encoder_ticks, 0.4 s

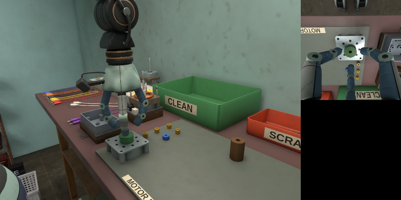R joints 1 12 136 1 25 -61, 314 -6 85, 0 0 -100, 51 86 0, 50, tips 0 -33 147, 29 17 147, -28 16 147. Torso joints 288. Base. Camera 93 -427 300, 55 77 -31, 80 -59 -5
2060,2187,3599,2054,2329,1357,50,0,-33,147,29,17,147,-28,16,147,288,0,0,2048

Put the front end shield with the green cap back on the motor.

2059,2194,3601,2052,2320,1360,50,0,-33,147,29,17,147,-28,17,147,288,0,0,2048
